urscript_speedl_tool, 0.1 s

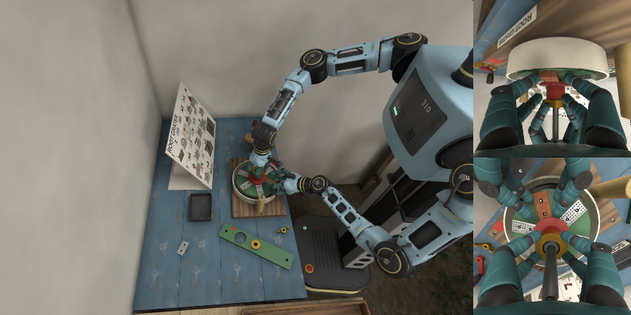R 106 856 592, 0 100 0, -60 0 -80, 27, tips 19 -23 131, 19 20 130, -19 23 131, -19 -26 131. L 166 892 565, -69 57 45, -54 0 -84, 33, tips 18 25 132, 19 -24 131, -19 -24 131, -19 23 131. Base. Camera 959, 2 79 61, 100 -2 0

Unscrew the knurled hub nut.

speedl(in_tool([0.000, 0.000, 0.000, -0.01, 0.00, -2.23]), a=5) # right
rq_move(228) # right
set_thumb([0.000, 0.000, 0.000]) # right
set_index([0.000, 0.000, 0.000]) # right
set_middle([0.000, 0.000, 0.000]) # right
set_ring([0.000, 0.000, 0.000]) # right
speedl(in_tool([0.000, 0.000, 0.000, 0.00, 0.00, 0.00]), a=5) # left
rq_move(218) # left
set_thumb([0.000, 0.000, 0.000]) # left
set_index([0.000, 0.000, 0.000]) # left
set_middle([0.000, 0.000, 0.000]) # left
set_ring([0.000, 0.000, 0.000]) # left
set_base([0.000, 0.000, 0.00])
